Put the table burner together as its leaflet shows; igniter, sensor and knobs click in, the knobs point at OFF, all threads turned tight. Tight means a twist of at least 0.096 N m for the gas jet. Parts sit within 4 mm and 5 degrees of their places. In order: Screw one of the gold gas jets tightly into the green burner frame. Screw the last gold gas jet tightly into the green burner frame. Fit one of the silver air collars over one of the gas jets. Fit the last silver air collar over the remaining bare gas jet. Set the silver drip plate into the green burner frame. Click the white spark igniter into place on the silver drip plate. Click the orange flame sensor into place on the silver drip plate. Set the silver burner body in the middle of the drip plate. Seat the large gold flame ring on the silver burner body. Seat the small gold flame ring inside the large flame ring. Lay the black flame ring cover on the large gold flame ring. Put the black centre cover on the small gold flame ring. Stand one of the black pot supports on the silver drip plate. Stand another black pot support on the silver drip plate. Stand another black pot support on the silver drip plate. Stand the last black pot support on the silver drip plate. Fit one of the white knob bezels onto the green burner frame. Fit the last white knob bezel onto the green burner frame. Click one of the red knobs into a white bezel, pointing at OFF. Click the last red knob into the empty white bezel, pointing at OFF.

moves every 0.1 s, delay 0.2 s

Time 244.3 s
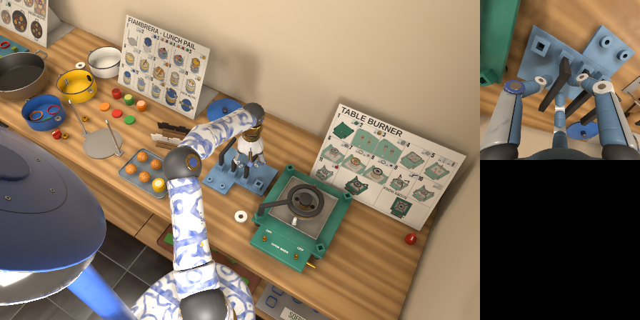C555 R515783446500600500416500554028t500478646i519511646m481511647e468696383

Rt500504500i496498500m505497500
Rt500504500
Rt500504500i496497500m505497499
Rt500504500i496497500m505497499
Rt500505500i496497500m505497500
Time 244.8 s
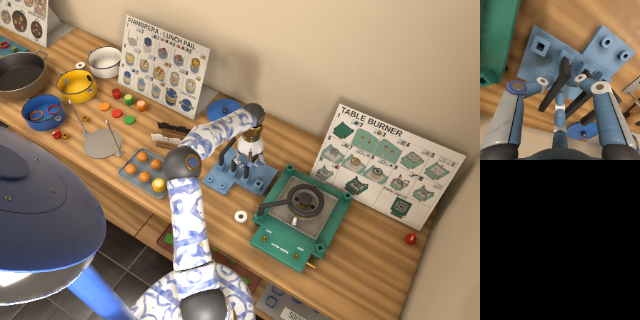C555 R515783446500600500416500554022t500481646i516510646m484509647e468696383

Rt500499500i501500500
R500500500i501500500m505496500
Rm506495499
Rm506495499
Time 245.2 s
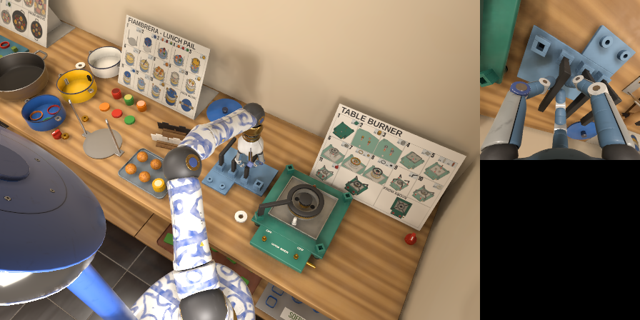C555 R515783446500600500416500554016t500483647i514509647m488508648e468696383

Rm506495499
Rt500506498i493496497m507495495
Rt500514494i483490491m516489488
Rt500521489i476486483m524485479
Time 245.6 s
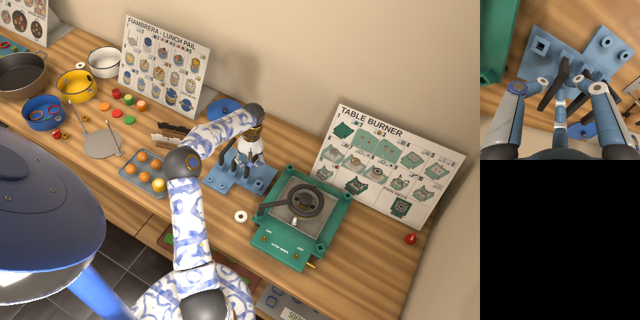C555 R515783446500600500416500554015t500480647i515508647m492506648e468696383

R500498500t500522487i479487484m522484480
R500490500t500522488i480487484m522484481
R500481500m521484482e498495497
R500475499
